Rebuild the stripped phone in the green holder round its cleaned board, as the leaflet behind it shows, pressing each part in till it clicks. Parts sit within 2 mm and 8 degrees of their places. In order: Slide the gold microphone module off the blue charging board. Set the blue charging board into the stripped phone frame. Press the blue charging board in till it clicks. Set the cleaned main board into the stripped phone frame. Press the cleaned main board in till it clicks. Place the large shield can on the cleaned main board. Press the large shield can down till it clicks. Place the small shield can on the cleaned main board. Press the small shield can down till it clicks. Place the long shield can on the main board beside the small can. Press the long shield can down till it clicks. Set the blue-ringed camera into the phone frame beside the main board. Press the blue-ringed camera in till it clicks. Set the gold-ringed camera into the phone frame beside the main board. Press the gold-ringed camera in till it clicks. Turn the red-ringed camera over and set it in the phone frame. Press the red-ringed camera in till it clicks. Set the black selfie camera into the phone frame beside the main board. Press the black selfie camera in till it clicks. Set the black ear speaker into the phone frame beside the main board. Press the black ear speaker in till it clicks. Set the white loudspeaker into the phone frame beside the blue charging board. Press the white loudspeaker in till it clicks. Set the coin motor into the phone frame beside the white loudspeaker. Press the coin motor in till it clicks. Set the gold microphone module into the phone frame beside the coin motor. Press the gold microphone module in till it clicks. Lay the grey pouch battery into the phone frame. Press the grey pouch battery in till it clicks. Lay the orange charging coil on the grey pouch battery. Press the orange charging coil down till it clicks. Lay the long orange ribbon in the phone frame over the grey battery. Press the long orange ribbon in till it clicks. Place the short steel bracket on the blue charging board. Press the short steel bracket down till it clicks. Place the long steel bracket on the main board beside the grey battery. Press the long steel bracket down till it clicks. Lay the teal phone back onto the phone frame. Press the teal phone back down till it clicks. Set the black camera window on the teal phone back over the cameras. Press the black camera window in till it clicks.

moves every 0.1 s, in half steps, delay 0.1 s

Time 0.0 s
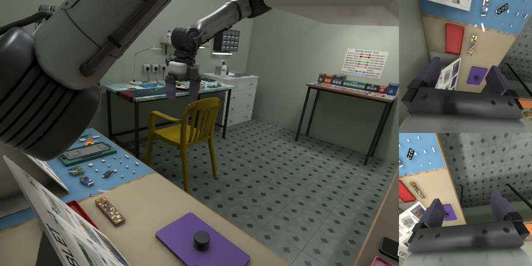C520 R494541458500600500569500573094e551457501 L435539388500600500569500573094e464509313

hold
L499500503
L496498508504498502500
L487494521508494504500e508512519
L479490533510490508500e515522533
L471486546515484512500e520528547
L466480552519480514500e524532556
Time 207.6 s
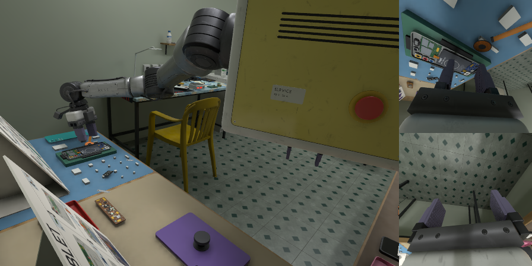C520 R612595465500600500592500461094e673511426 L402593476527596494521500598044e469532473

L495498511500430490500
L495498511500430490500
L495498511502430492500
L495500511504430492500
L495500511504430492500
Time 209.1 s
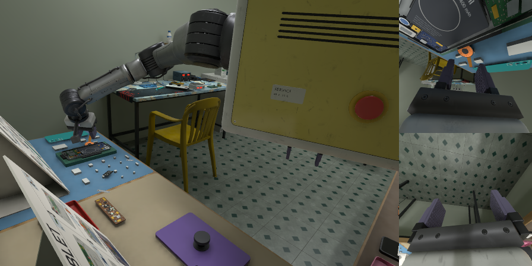C520 R612595465500600500592500461094e673511426 L398595484492586551401500485044e468513480

L495506511508430504500
L495504511508432504500
L495504511507442503500
L496504508505454504500
L498502504502470503500
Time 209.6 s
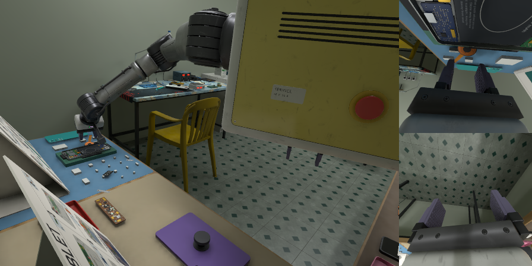C520 R612595465500600500592500461094e673511426 L397596486463582544424500435044e475507484

L499502503501482502500
L498500501501490502500
hold
hold
hold
L500512500
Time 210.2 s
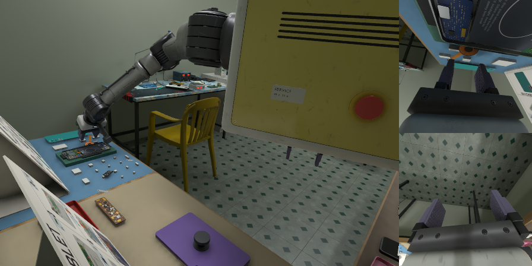C520 R612595465500600500592500461094e673511426 L397596487458581541430500429044e476506485

L500522500
L499524498
L499520498
L500518500
L500514500
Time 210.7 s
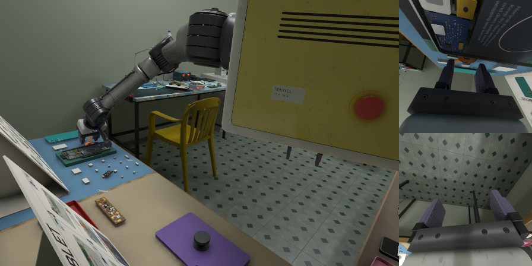C520 R612595465500600500592500461094e673511426 L396601487458581541430500429044e475510483

L500508500
L500506500
hold
hold
L500500500500500500490
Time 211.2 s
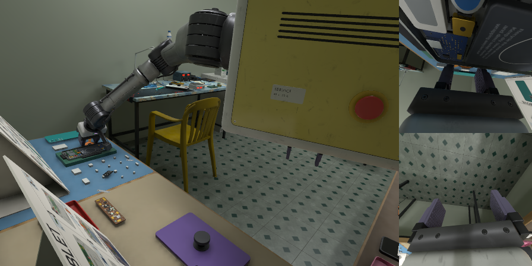C520 R612595465500600500592500461094e673511426 L397603487458581541430500429044e475512483

hold
hold
hold
hold
hold
hold
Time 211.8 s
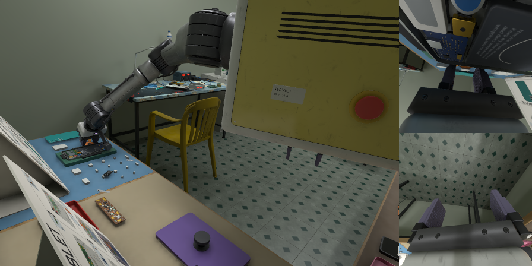C520 R612595465500600500592500461094e673511426 L396603487458581541430500429037e475512483

hold
L500484500500502500500
L502466499499506498500
L508458490495526496500
L515462480491548494500
L520474472491560494500
